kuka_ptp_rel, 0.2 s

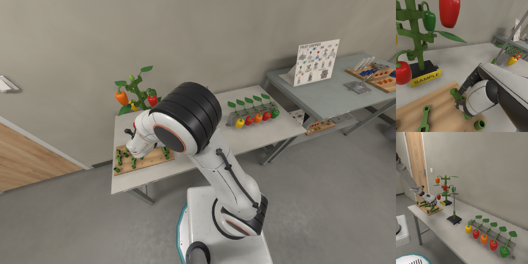R joints -54 26 119 -81 52 145, 501 349 82, 25 23 -94, 71 -70 2, 4, tips 20 47 176, 23 83 178, 9 62 91, -13 59 81, -31 59 73. Torso joints 463. Base. Camera 15 151 801, 60 -6 -80, -9 -100 0

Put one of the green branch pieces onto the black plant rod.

PTP_REL {A1 0.84, A2 -1.82, A3 2.48, A4 -2.43, A5 -2.86, A6 0.54}
GRIP(21.9)
SET_thumb({thumb_x 0.4, thumb_y -8.4, thumb_z 0.0})
SET_index({index_x -1.0, index_y 9.5, index_z 0.1})
SET_middle({middle_x 0.0, middle_y -0.7, middle_z 5.9})
SET_ring({ring_x -0.5, ring_y 0.4, ring_z 5.7})
SET_little({little_x 0.3, little_y -2.3, little_z 3.9})
